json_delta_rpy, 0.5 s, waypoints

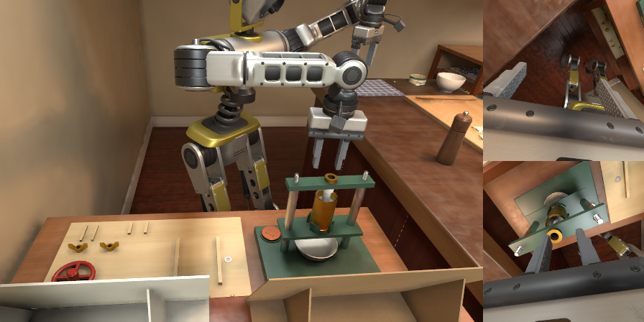R 497 -210 316, 0 0 -100, -76 -65 0, 39. L 318 256 410, 0 0 -100, 0 -100 0, 110. Base. Camera 775 -802 703, -57 63 -54, 72 69 5

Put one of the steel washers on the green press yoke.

{"right": {"position": {"x": -13.2, "y": -44.6, "z": 3.1}, "rotation": {"roll": 0.1, "pitch": -0.1, "yaw": -20.9}, "grip": 0.32}, "left": {"position": {"x": -0.2, "y": -0.3, "z": 0.3}}, "base": {"forward": 0.0, "left": -0.1, "turn_left": 0.0}}
